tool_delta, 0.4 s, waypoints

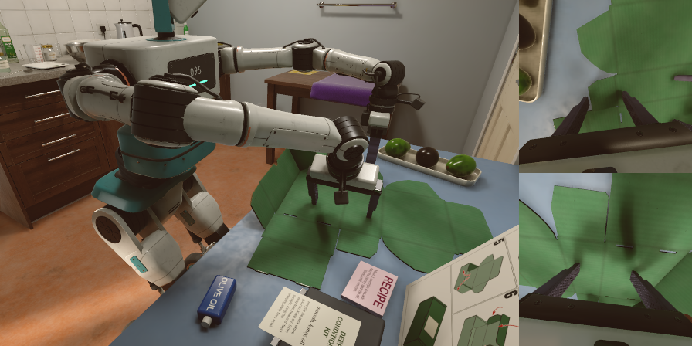R 205 419 609, 20 86 46, -92 0 40, 121. L 321 397 770, -2 100 -5, -37 -5 -93, 80. Base. Camera 438, 0 48 88, 100 -1 0

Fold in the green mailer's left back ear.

R507502513500501500501 L501496529500500500500 B500500500
